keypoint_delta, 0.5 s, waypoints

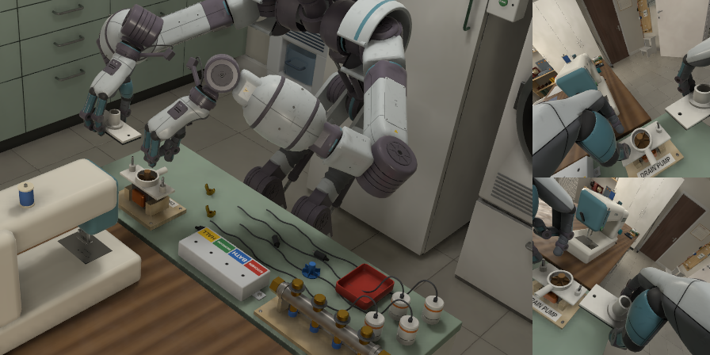R -279 1062 1772, -2 100 -2, -64 -3 -77, 52, tips 22 21 153, 30 94 154, 6 93 154. L -137 1051 1619, -11 99 13, 74 0 68, 12, tips 21 -36 153, 23 -80 155, 9 -55 92. Base. Camera 1211, 6 55 83, 99 -10 0

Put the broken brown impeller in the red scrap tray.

R501499500490499488509500510t500524496i500485497m500491498 L495501504498500494504500500t500498500i500502500m500500500 B500500500
